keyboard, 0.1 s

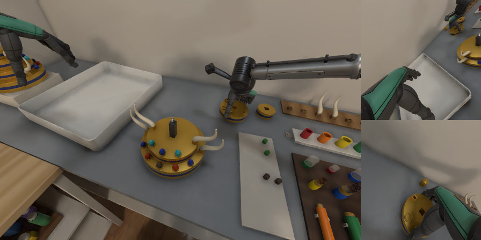R 213 380 442, -1 100 0, 61 0 79, 96, tips 15 -15 122, 21 106 124, 4 105 126, -13 101 121, -28 100 104. L -326 183 347, 0 100 0, -57 0 -82, 96, tips 15 12 123, 21 -106 124, 4 -106 125, -13 -107 122, -28 -104 102. Base. Head -3 31. Camera 406, 1 71 70, 100 -1 0

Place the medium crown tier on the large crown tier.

R> a1 r10 x6
